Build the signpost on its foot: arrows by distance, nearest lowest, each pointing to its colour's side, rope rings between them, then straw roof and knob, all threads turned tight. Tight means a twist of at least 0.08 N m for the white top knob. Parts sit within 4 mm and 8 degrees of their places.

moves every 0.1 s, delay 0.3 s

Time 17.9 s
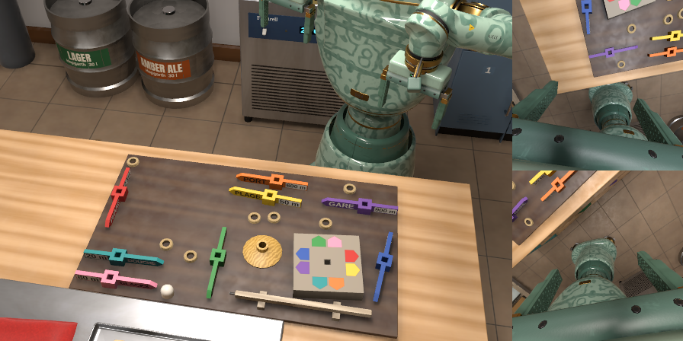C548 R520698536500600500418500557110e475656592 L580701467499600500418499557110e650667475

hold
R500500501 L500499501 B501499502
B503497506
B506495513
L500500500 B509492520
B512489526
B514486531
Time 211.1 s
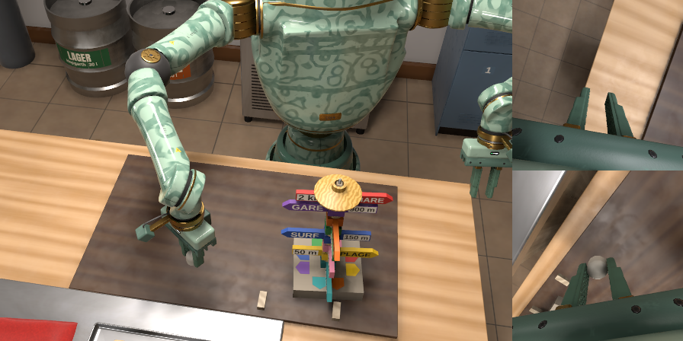C548 R472745410501600499432501573027e447681478 L627749451498593465400500506024e681685520

R545458509501497500500
R546459509500496500500
R546460509500496499500
R547462509500495499500
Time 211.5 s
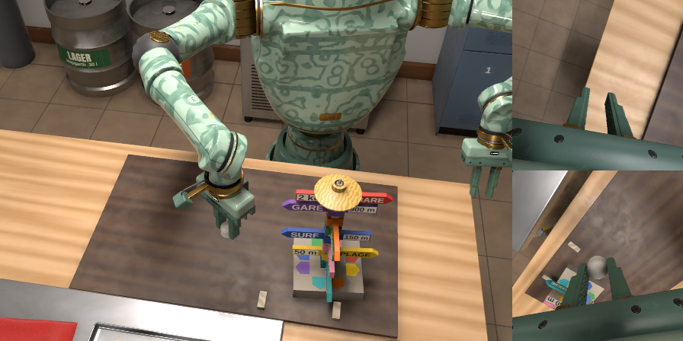C548 R493724414500600500429500571027e455668476 L627749451498593465400500506024e681685519

R549464509500494500500
R550465510500494500500
R550466510500493500500
R549468510500493500500
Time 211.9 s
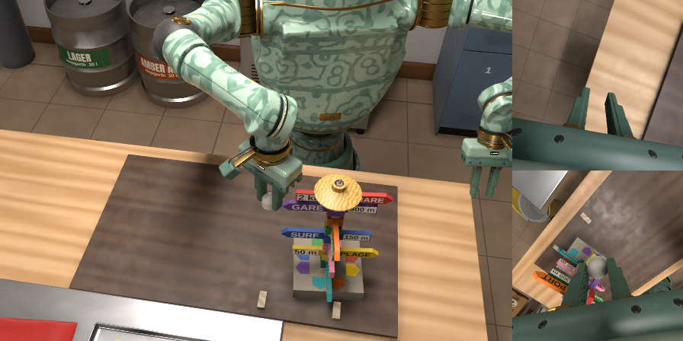C548 R511709417500600500425500566027e464661474 L627749451498593465400500506024e681685519

R543476509500494500500
R535488507500495499500
R523501504500497499500
R510510502
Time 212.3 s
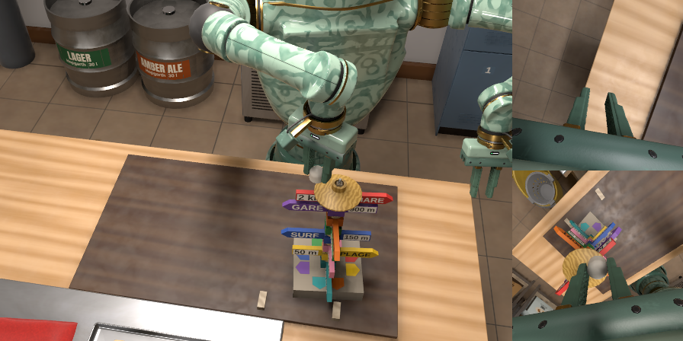C548 R533695421500600500419500558027e482653474 L627749451498593465400500506024e681685519

R503511501
hold
hold
hold
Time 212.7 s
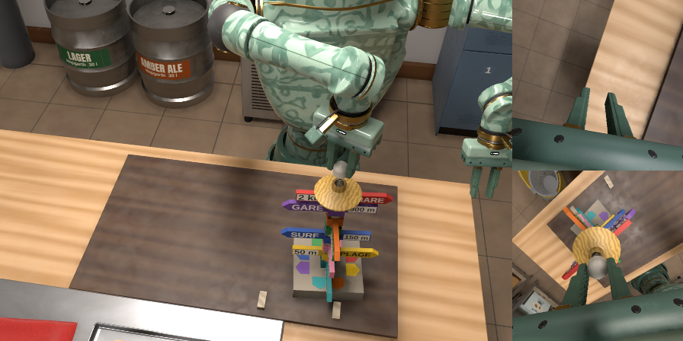C548 R541697422500600500417500555027e490653473 L627749451498593465400500506024e681685520

R499500501
R499502500
R500503500
R500503500
R500503500
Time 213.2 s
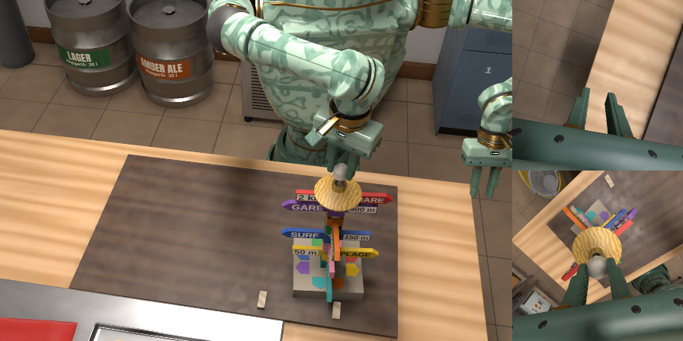C548 R541697423501600500417500555027e490653473 L627749451498593464400500506024e681685520

R500504500
R500504500
R500504500
R500503501
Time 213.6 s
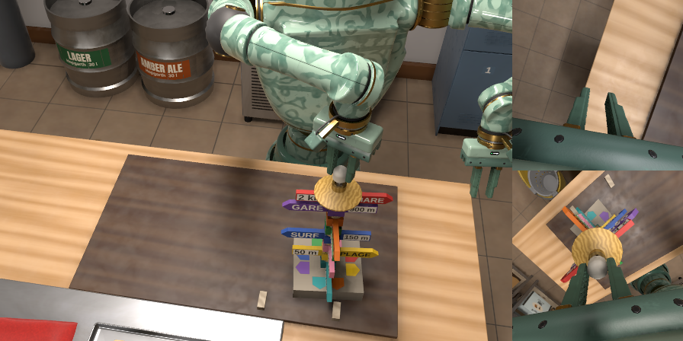C548 R541699422501600500417500555027e489654473 L627749451498593465400500506024e681685520

R499503501
hold
R500500500
hold
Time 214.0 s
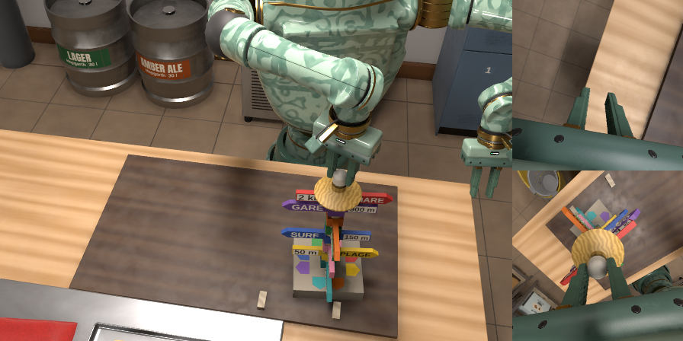C548 R542700422501600500417500555027e489655472 L627749451498593465400500506024e681685520

hold
hold
hold
hold
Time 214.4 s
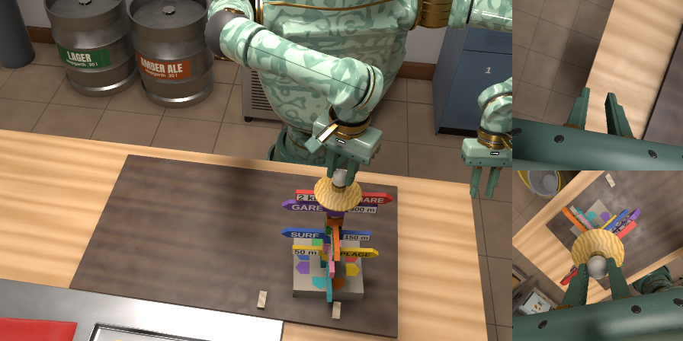C548 R542700422501600500417500555027e489655472 L627749451498593465400500506024e681685520

R499500501500516500500
R500500501500534500500
R500500500500547500500
R500500500500554500500
R500500500500557500500
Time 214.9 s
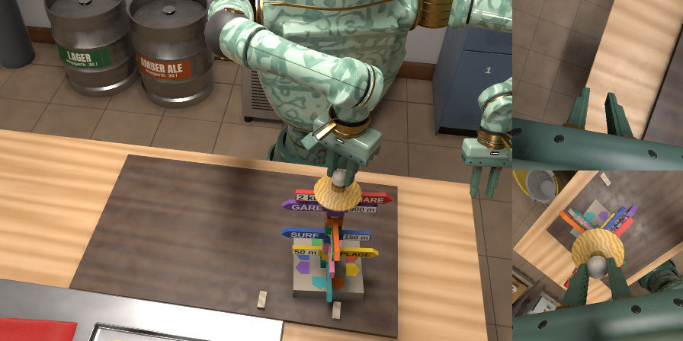C548 R541700422501600500432500574027e489655472 L627749451498593464400500506024e681685520

R500500500500558500500
R500500501499558500500
R500500501499558500500
R500500500500557500500
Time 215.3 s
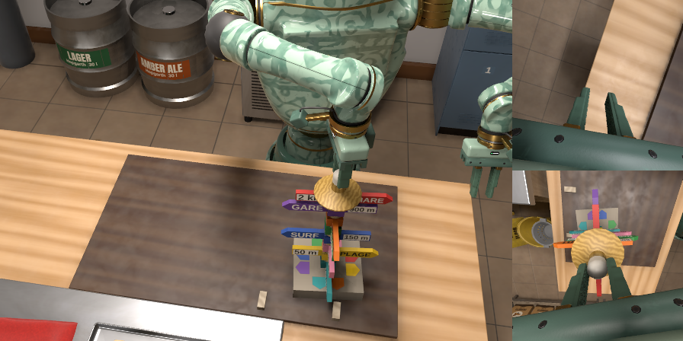C548 R542700422500600500499500600027e489656472 L627749451498593464400500506024e681685520

R500500500500557500500
R500500500500557500500
R499500500500558500500
R499500501499558500500
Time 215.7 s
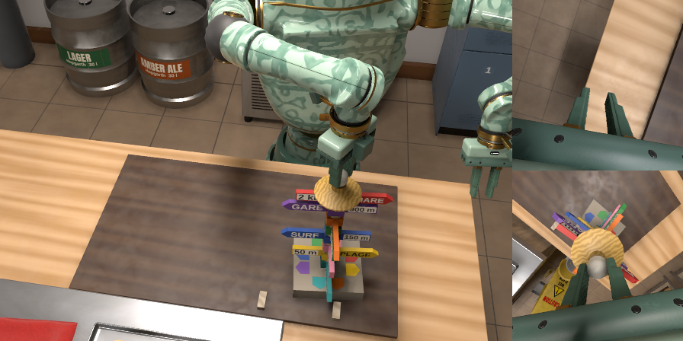C548 R542700422500600500575500566027e489656472 L627749451498593464400500506024e681685520

R499500501499558500500e496508497
R499500501500558500500
R500500500500555499500
R500500501500541500500
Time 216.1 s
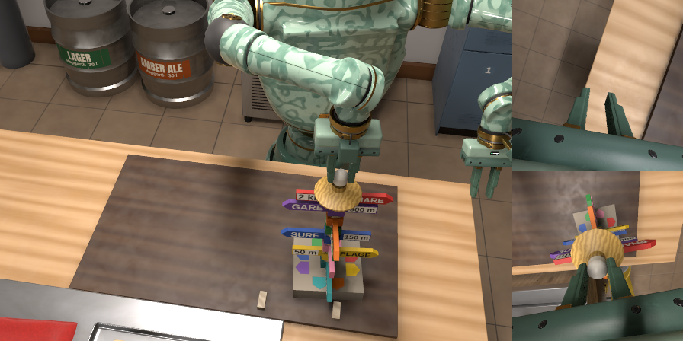C548 R541701422500600499599500485027e489657471 L627749451498593465400500506024e681685520

R500500501500527500500
R500500501500521500500
R500500501500519500500
R500500500500519500500
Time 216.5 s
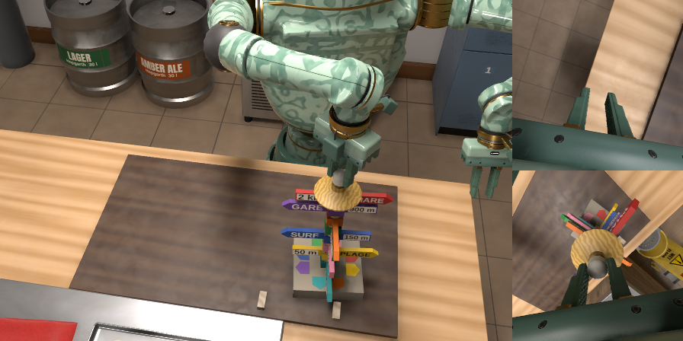C548 R541701422500600500563500422027e488660470 L627749451498593464400500506024e681685520

R500500500500521500500
R500500501500535500500
R500500501500549499500
R500500501500556499500
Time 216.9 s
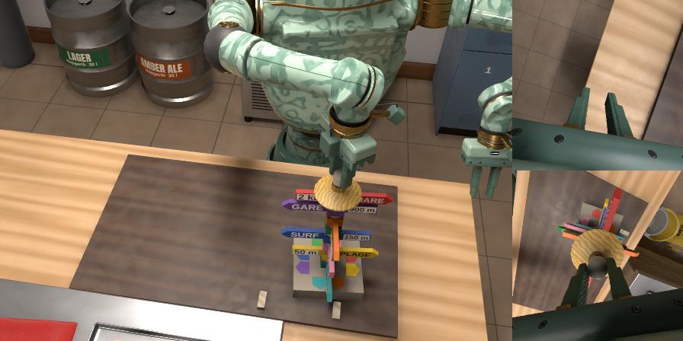C548 R541701422500600500541500409027e488661470 L627749451498593464400500506024e681685520

R500500501500555500500
R500500501500542500500
R500500500500527500500
R499500501500520500500
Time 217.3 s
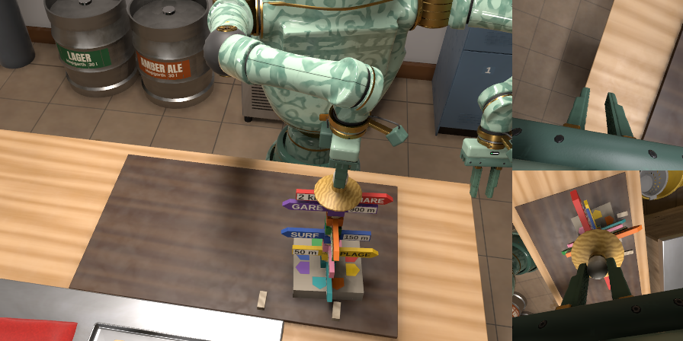C548 R541701422500600500470500405027e488662469 L627749451498593465400500506024e681685520

R500500501500519500500
R500500500500519500500
R500500500500520500500
R500500501500528500500
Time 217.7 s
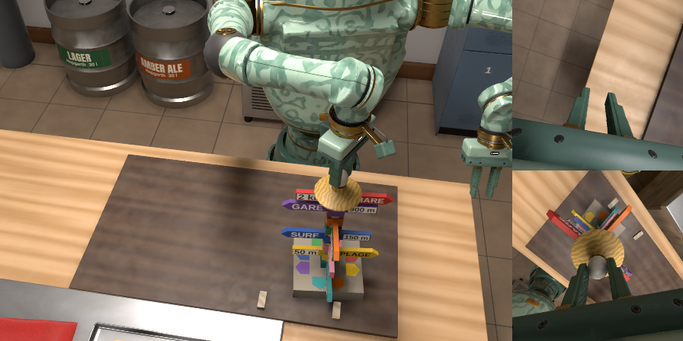C548 R541701422500600500433500425027e488664469 L627749451498593464400500506024e681685520

R500500501500533500511
R500500501500522500500
R500500501500508500500
hold
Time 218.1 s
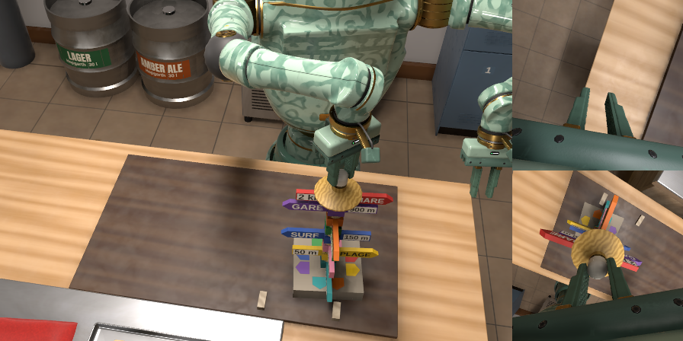C548 R542701422500600500408500461027e488665468 L627749451498593465400500506024e681685520

hold
hold
R499499500500483500500
R499499500500465500500
R500499500499453500500
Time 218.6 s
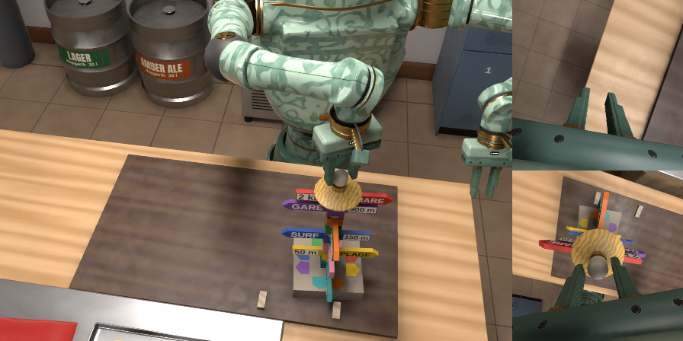C548 R542701422500600500405500467038e488665468 L627749451498593464400500506024e681685520

R500499500499447500500
R500499501500444500500
R500499501500443501500
R500499500500443501500
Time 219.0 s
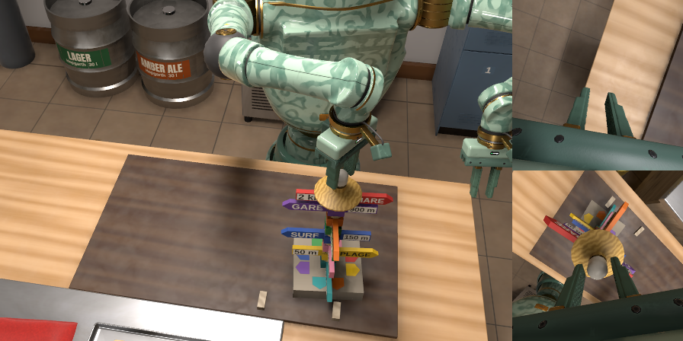C548 R542701422500600500436500423038e488664469 L627749451498593465400500506024e681685520

R500500500500443500500
R500500501500443500500
R500499501500443500500
R500499501500442500500
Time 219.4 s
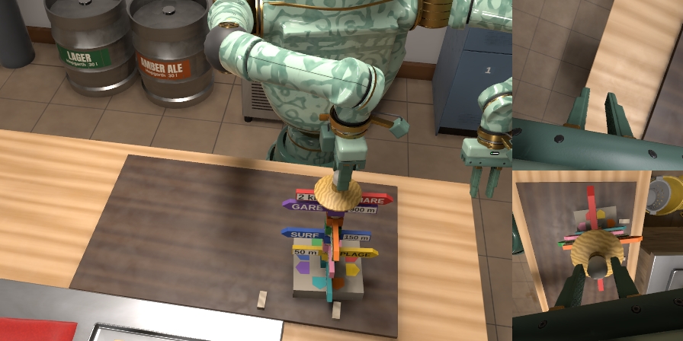C548 R542701422500600500516500401038e488661470 L627749451498593464400500506024e681685520

R500499501500443500500
R500499501500443500500e499499501
R500499500500443500500
R499500500500443500500
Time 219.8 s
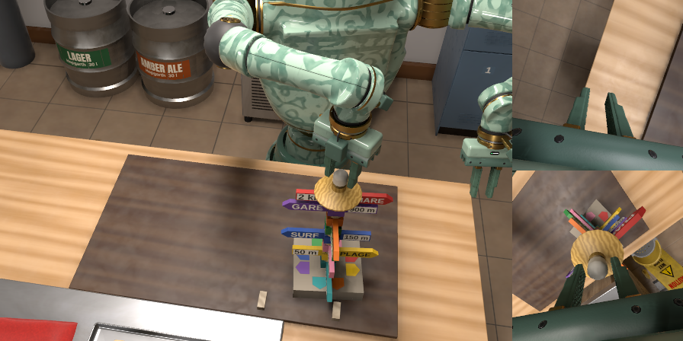C548 R542701422500600500585500448038e488659471 L627749451498593464400500506024e681685520

R499499501499443500500
R500499501500443500500
R500500500500443501500
R500500500500442500500
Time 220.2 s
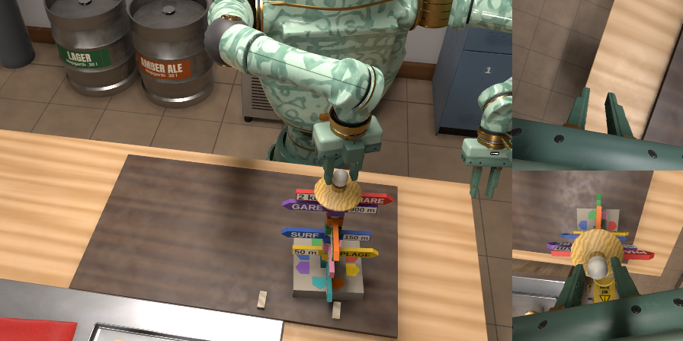C548 R542701422500600500595500530038e489658471 L627749451498593465400500506024e681685520

R499499501500443500500
R499499501500443500500
R499499500500443500500
R500499500500443500500
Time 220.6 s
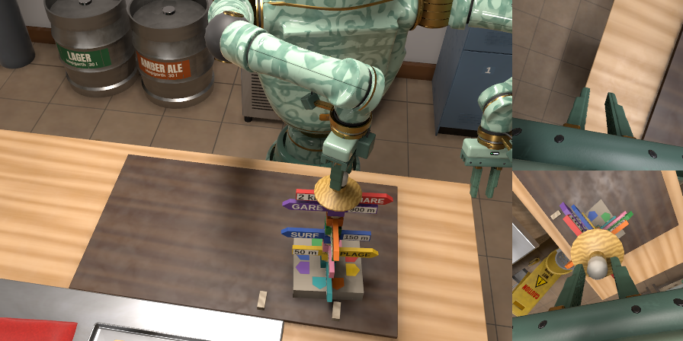C548 R542701422500600500529500596038e489656472 L627749451498593465400500506024e681685520

R500499500500443500500
R500500501500442500500
R500500501500444500500
R500499501500450501500
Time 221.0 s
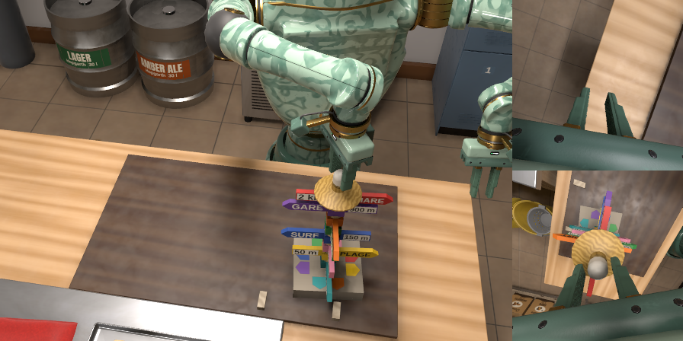C548 R541701422500600500447500585038e489655472 L627749451498593465400500506024e681685520

R500499500500459501500
R500500500500476500500
hold
R500499501500499500500
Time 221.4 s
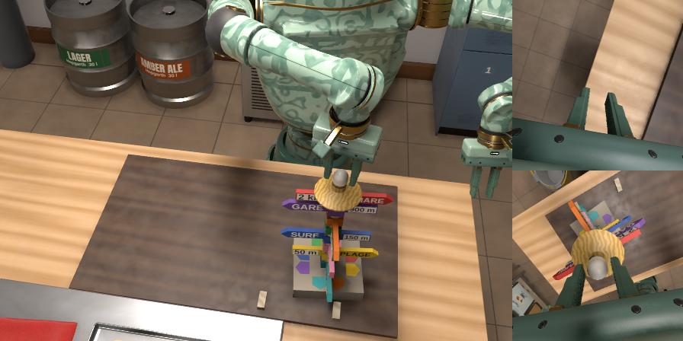C548 R541701422500600500403500526038e490654473 L627749451498593464400500506024e681685520

R500499501
R500499501500500500484
hold
hold
hold
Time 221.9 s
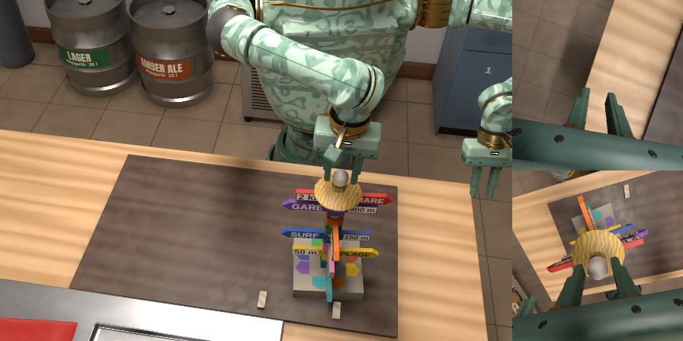C548 R542701422500600500402500519038e490654473 L627749451498593464400500506024e681685520

R500500500500503500500
R499500500500517500494
R499500501500532500500
R500500501500545500500
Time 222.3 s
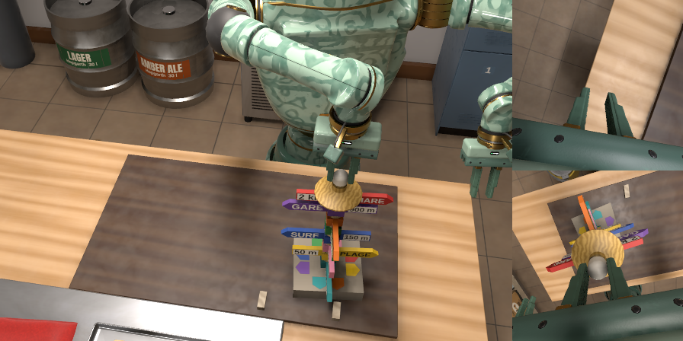C548 R542701422500600500402500519027e490654473 L627749451498593465400500506024e681685520

R500500501500552500500
R500500501500555500500e498505498
R499500501500556500500
R499500501500557500500
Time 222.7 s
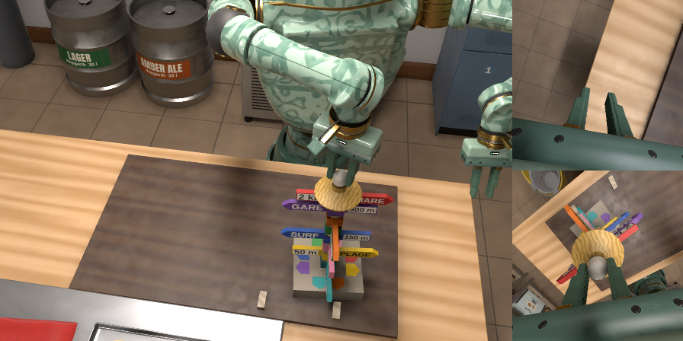C548 R541701422500600500419500558027e490654473 L627749451498593464400500506024e681685520

R500500501500557500500
R500500501499556500500
R500500501499556500500
R500500500500556499500
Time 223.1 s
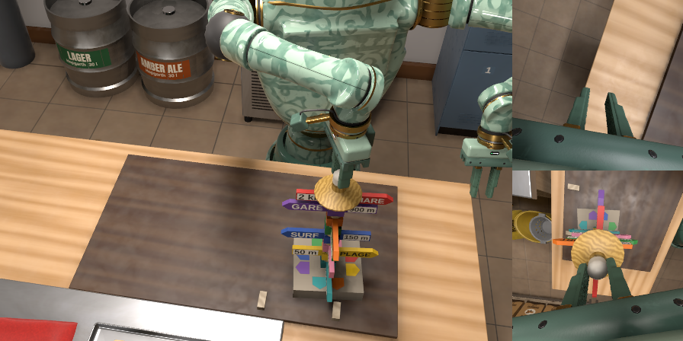C548 R541701422500600500489500599027e489656472 L627749451498593465400500506024e680685520

R500500500500556499500
R500500500500556500500
R500500501500557500500
R500500501499556500500
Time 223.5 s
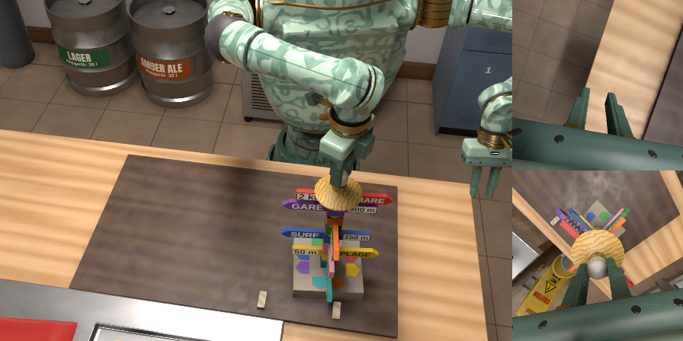C548 R542701422500600500574500567027e489657471 L627749451498593465400500506024e680685520

R500500500500556500500
R500500500500556500500
R500500501500556500500e498507498
R500500501500556500500
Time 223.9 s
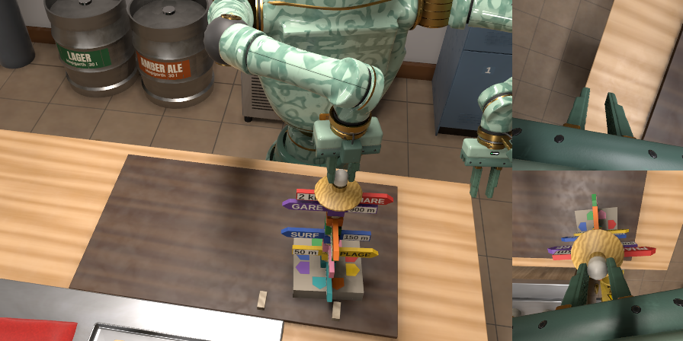C548 R542701422500600500600500499027e488658471 L627749451498593465400500506024e680685520

R500500500500557500500
R500500500500557500500
R500500501500557500500
R499500500499556500500
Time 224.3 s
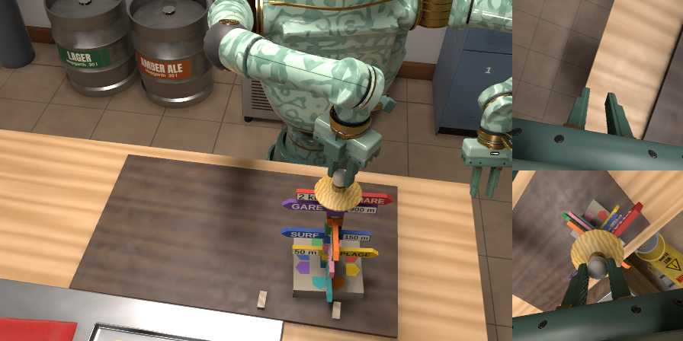C548 R542701422500600500557500418027e489660470 L627749451498593464400500506024e681685520

R499500500499556500500
R500500500500556499500
R500500500499555499500
R500500501499549500500
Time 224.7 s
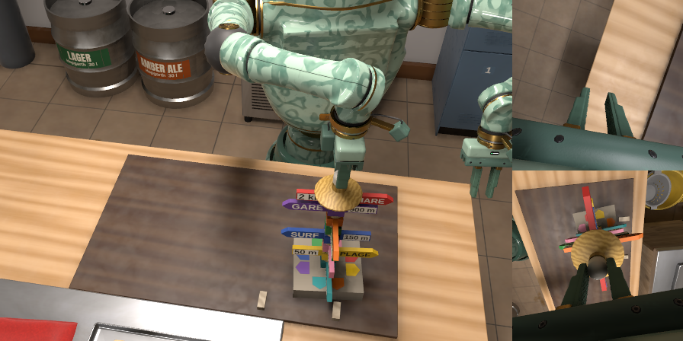C548 R542701422500600500487500401027e489662469 L627749451498593464400500506024e681685520

R500500501500540500511
R500500500500524500500
hold
hold
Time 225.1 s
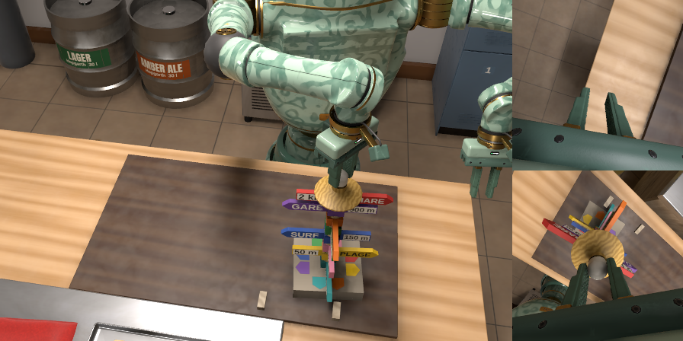C548 R542701422500600500416500446027e488664469 L627749451498593465400500506024e681685520

hold
hold
R500499501500483500500
R500499501500465500500
R499499501500453500500
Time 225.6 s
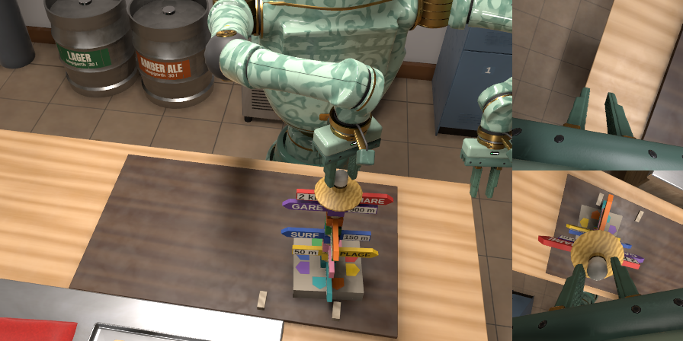C548 R542701422500600500409500459038e488664468 L627749451498593464400500506024e681685520

R499499501500447500500
R500500501500444500500e500498500
R500499501500443501500
R500500500500443501500
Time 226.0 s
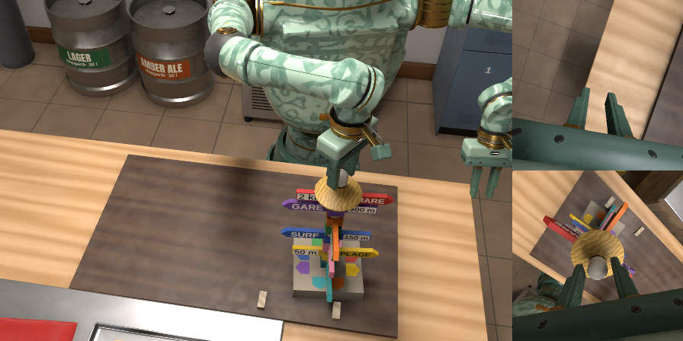C548 R542701422500600500443500418038e488662469 L627749451498593464400500506024e681685520

R500499500500443500500
R500499501500443500500
R500499501500443500500
R500500501500443500500
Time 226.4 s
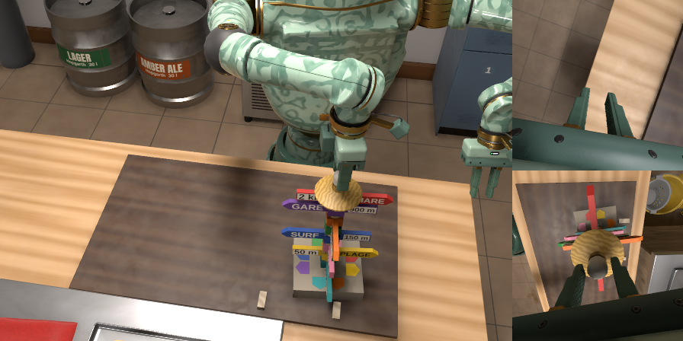C548 R542701422500600500515500401038e488661470 L627749451498593465400500506024e681685520

R500500501500442500500
R499499501500442500500
R499499500500443500500
R500499500500443500500
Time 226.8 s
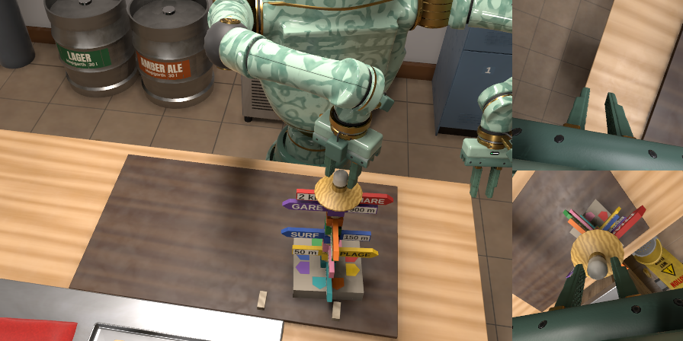C548 R542701422500600500590500456038e488659471 L627749451498593464400500506024e681685520

R500499501500443500500
R500499501500443500500
R499499500500443500500
R499500500500443500500
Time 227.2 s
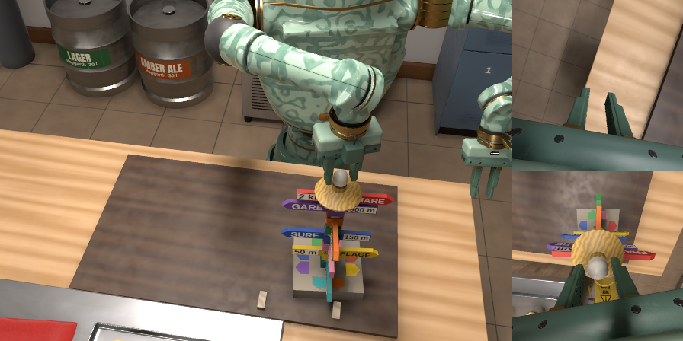C548 R542701422500600500596500529038e489657471 L627749451498593465400500506024e681685520

R500500500500443500500
R500499501500443500500
R500499501500443500500
R499499500500443500500
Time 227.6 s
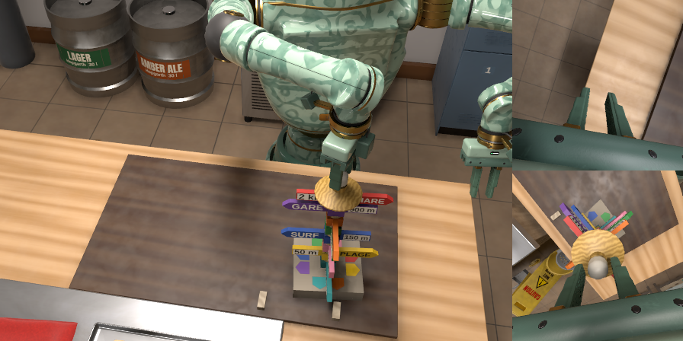C548 R541701422500600500540500592038e489656472 L627749451498593465400500506024e681685520

R499499500500443500500
R500500500500443500500
R500500501500444500500
R500499501500450500500
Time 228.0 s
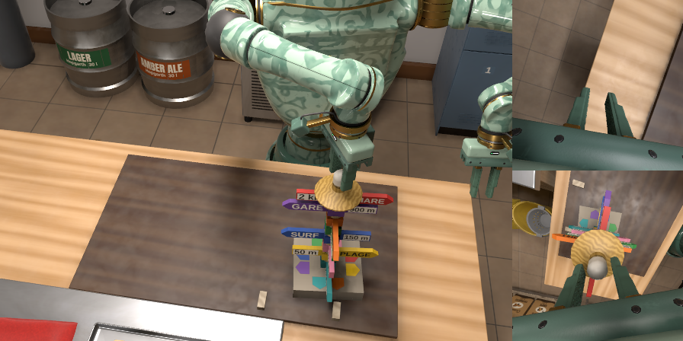C548 R541701422500600500457500590038e489655472 L627749451498593464400500506024e681685520

R500499501500459500500
R500500500500476500500
hold
R500499501500499500500
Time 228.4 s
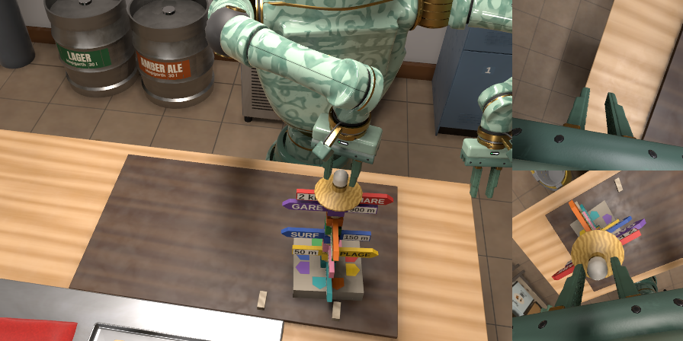C548 R541701422500600500405500531038e489654473 L627749451498593465400500506024e681685520

R500499501
R500499501500500500484
hold
hold
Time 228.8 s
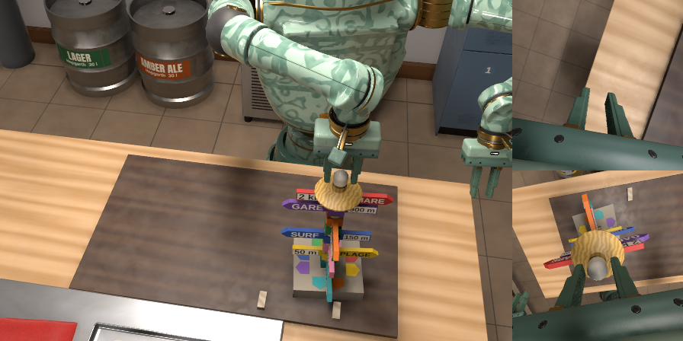C548 R541701422500600500400500510038e490654473 L627749451498593465400500506024e681685520

hold
R500500500500503500500
R500500500500517500494
R500500501500533500500
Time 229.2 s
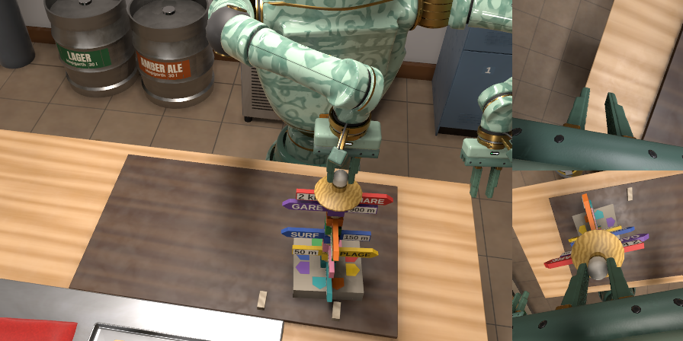C548 R542701422500600500400500510027e490654473 L627749451498593465400500506024e681685520

R499500501500545500500
R499500501500553500500e497505498
R500500501500556500500
R500500501500554500500
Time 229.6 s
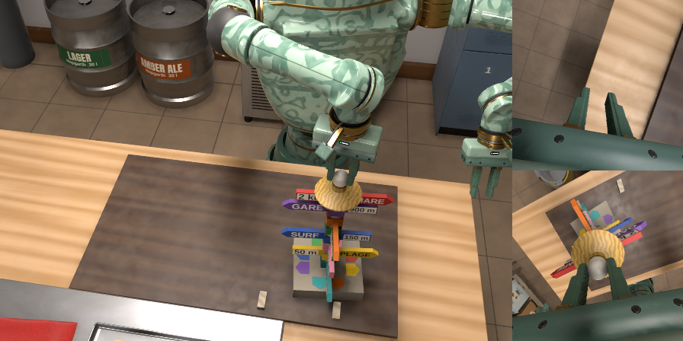C548 R542701422500600500410500543027e490654473 L627749451498593464400500506024e681685520

R500500501500541500500
R499500501500527500500
R499500500500521500500
R500500500500519500500
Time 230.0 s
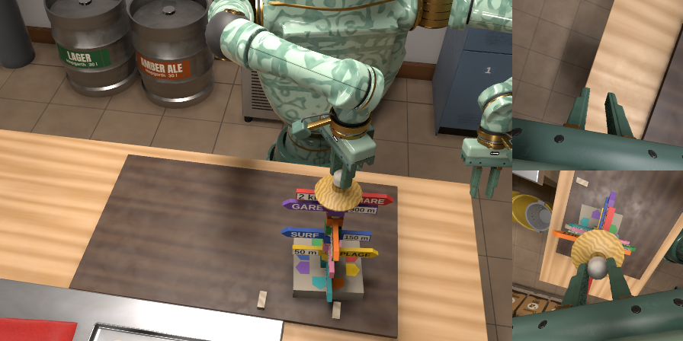C548 R542701422500600500472500596027e489655472 L627749451498593464400500506024e681685520

R500500501500519500500
R500500501499521500500
R500500501499534500500
R500500500500549500500
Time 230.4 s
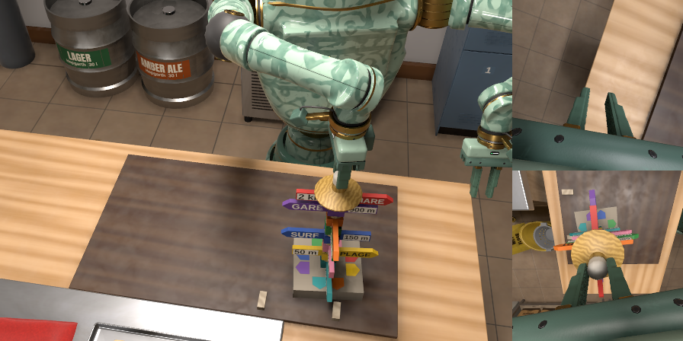C548 R541701422500600500498500600027e489656472 L627749451498593464400500506024e681685520

R500500500500556500500
R500500500500557500500
R500500501499557500500
R500500501499557500500
